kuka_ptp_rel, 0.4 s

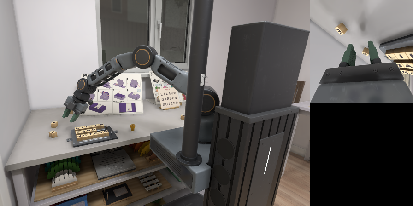R joints -47 51 71 23 32 68, 477 508 809, 16 48 -86, -57 -67 -48, 35. Torso joints 388. Base. Camera -454 525 1119, 85 -47 -26, -48 -88 3

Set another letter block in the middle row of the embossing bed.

PTP_REL {A1 1.47, A2 4.75, A3 -6.74, A4 11.38, A5 -2.95, A6 21.21}
